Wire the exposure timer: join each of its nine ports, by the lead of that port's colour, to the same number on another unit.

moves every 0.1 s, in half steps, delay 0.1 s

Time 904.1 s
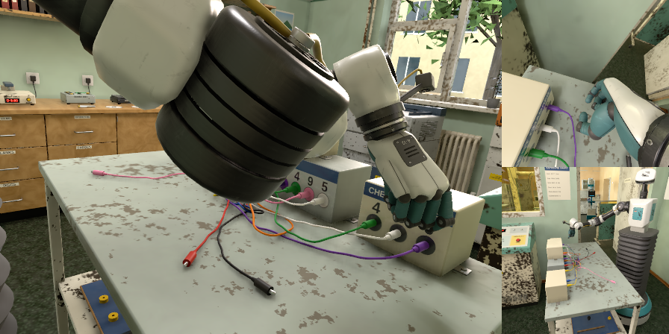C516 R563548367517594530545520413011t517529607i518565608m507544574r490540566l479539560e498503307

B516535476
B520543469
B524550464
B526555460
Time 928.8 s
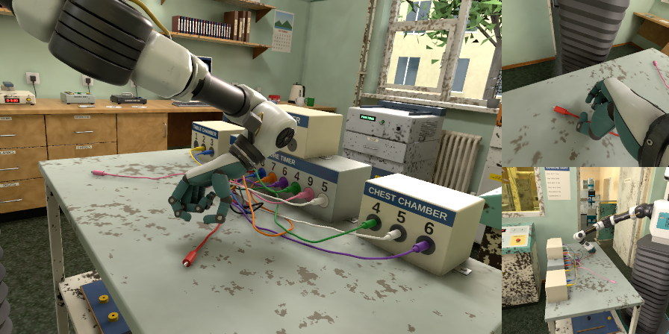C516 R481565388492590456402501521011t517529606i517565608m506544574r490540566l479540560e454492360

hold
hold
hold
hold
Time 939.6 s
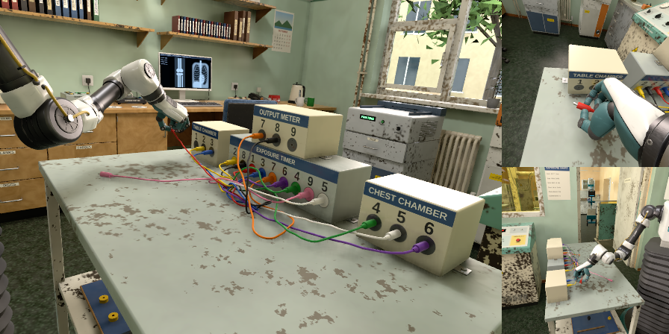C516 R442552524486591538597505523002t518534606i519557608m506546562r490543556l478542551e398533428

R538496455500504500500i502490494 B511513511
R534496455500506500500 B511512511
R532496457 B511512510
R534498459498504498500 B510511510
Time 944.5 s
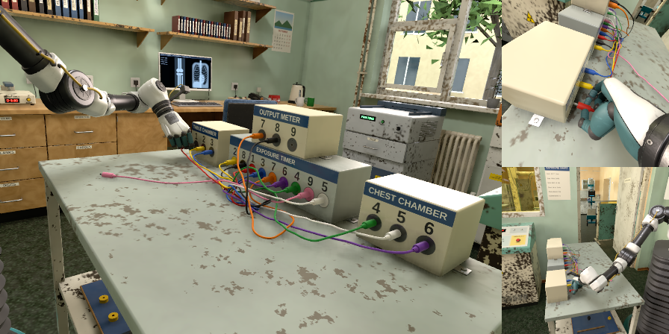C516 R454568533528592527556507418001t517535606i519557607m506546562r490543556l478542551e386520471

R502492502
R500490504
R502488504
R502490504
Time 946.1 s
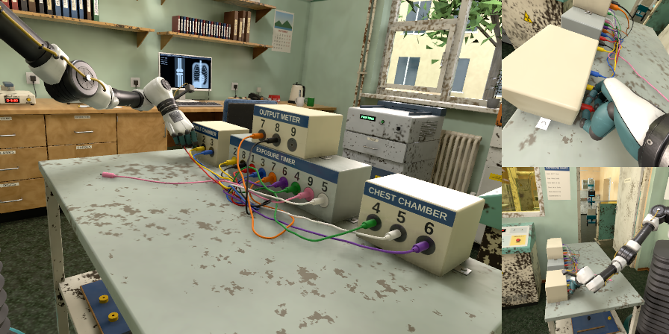C516 R456567535528593525554507416001t514536605i518558608m506546562r490543556l478542551e387515477

R492494499
R494494499
hold
hold
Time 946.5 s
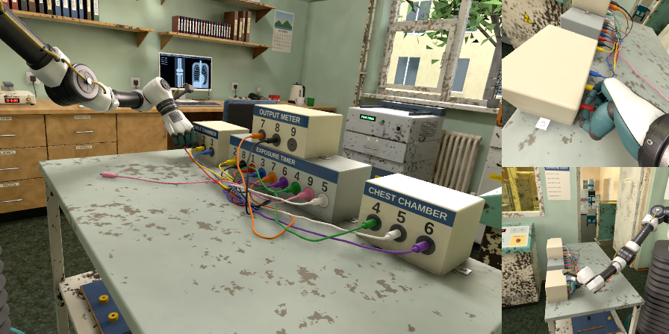C516 R456567535528592525554507416001t515536605i519557608m506546562r490543556l478542551e386516476

R496494498
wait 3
Rt503514492i503485491
Rt500503499i500497499
Rt500498500i500501500
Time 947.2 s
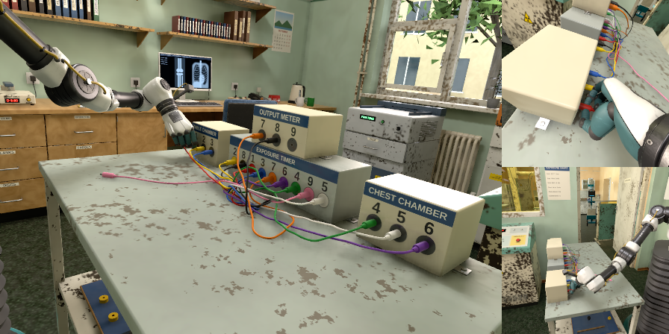C516 R456567535528592525554507416001t516536606i519557608m506546562r490543556l478542551e386517475

Rt500496501i500503500
Rt500493500i499506499m500499502r500499501l500499501
Rt501494500i499507499m500498506r500499502
Rt501497500i499506499m500498507r500498506l501498505
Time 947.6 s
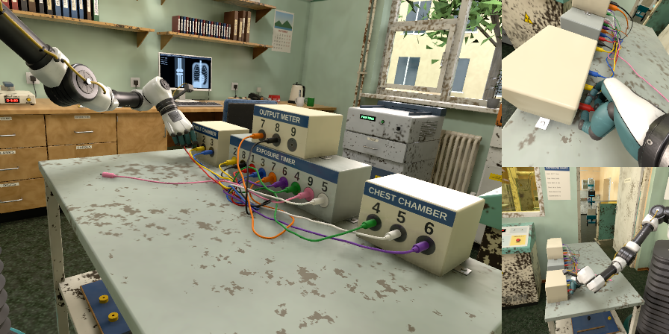C516 R455567535528592526554507416007t516531606i518561608m506545563r490543556l478541551e386517475

Rt502500500i500502500m500499507r500499504l501499504
Ri500499500m500500506r500497504l501498504
Rr500498503l500499504
Rm500500503r500499503l500500504
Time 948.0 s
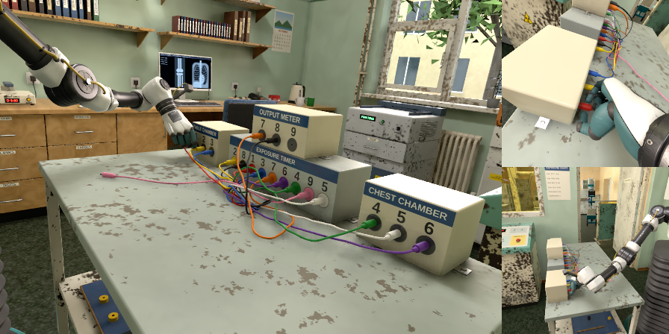C516 R455567535529592526554507416011t517529606i517566607m506543571r490540561l479539556e386517475

hold
Rr500501501
R496492498r500501501
R494482497500498500500r500501501
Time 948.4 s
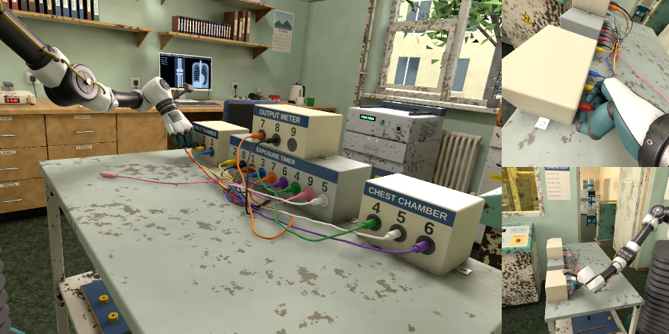C516 R455567535529592525554507416010t518529606i517565607m506543574r490540564l478539559e386517475

R489464491500492500500r500500502
R479450484500484498500r500500501
R464444477500472498500
R452446474500460498500
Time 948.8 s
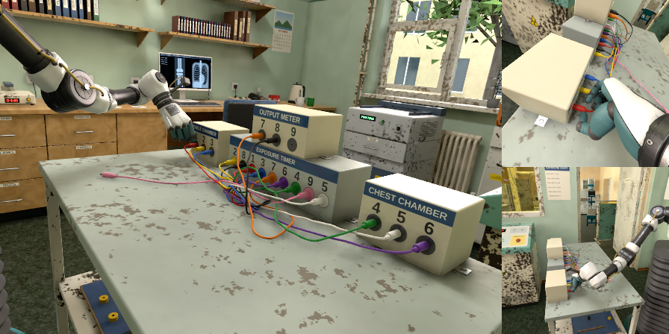C516 R454561534528592527558506419010t518529606i517565607m506543574r490540566l478539560e387520471

R438464473500446498500
R428484476500434498500
R421498479500426498500
R421500479502426498500
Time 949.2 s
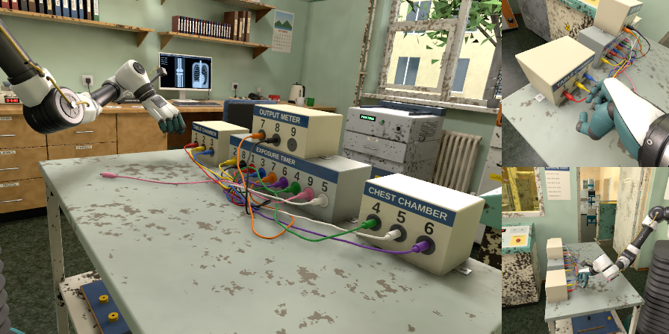C516 R440554529516592536586505449010t518529606i517565607m506543574r490540566l478539560e386530453

R421500479502426498500
R421500481502426498500
R423498481502426498500
R423496481502426498500
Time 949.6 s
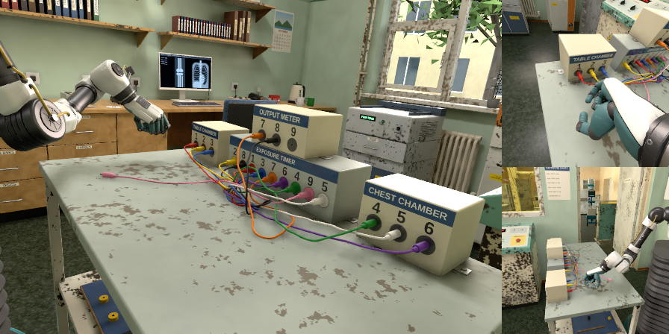C516 R426555526500592540600504492010t518529606i517565607m506543574r490540566l478539560e386535433

R421496483502426498500
R421498485504426500500
R423498485504426500500
R423498485502426500500
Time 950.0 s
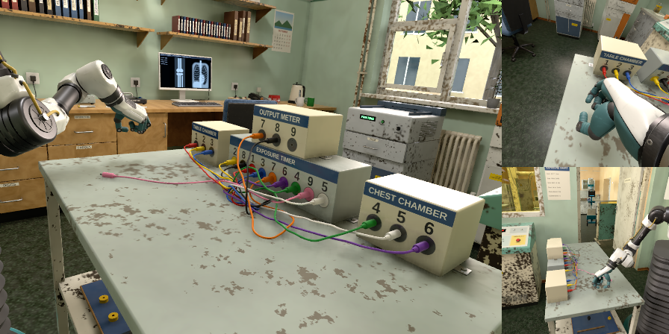C516 R408555521479591535588502548010t518529606i517565607m506543574r490540566l478539560e390533416

R423502485502426500500
R421508487502426502500
R423518487502426502500
R423528489504426502500
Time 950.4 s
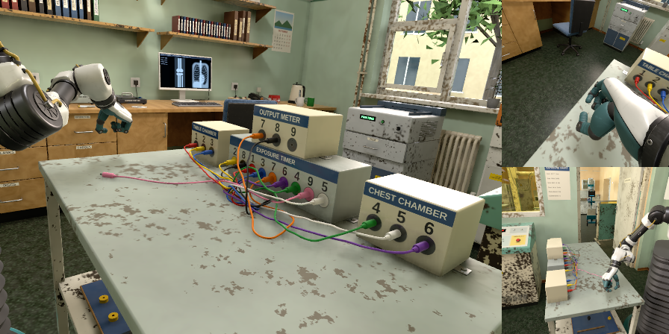C516 R392556518464591521553501585010t518529606i517565607m506543574r490540566l478539560e398527407

R429538490504432502500
R436540493502442502500
R450534496500454502500
R462524497500466502500
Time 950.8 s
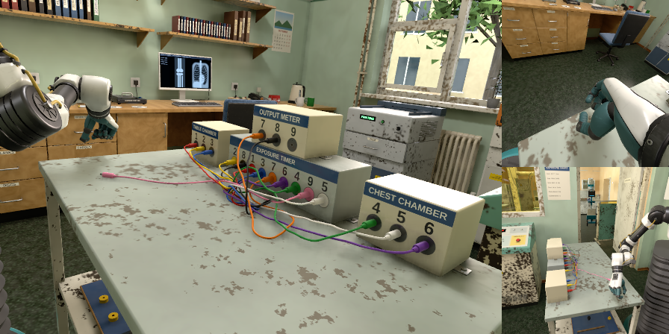C516 R378564515457590505512500599010t518529606i517565607m506543574r490540566l478539560e398527407

R480512498500480500500
R492504499
hold
hold
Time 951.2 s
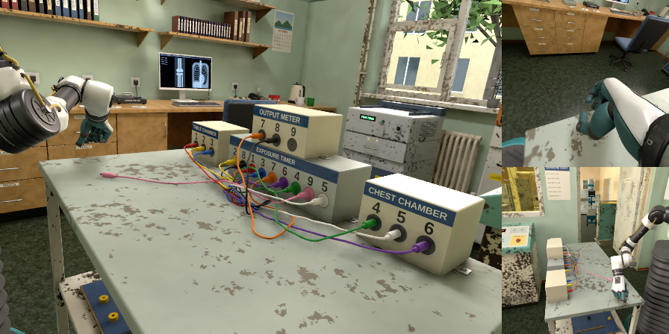C516 R374566514456590500499500600010t518529606i517565607m506543574r490540566l478539560e395529410

hold
hold
hold
R500500502
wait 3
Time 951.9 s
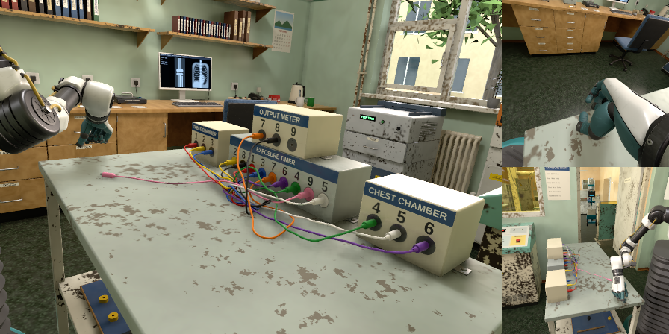C516 R374566514456590500500500600010t518529606i517565607m506543574r490540566l478539560e395529410

B499498498
B495494493
R500498500 B489488486
B483481478
B478475471
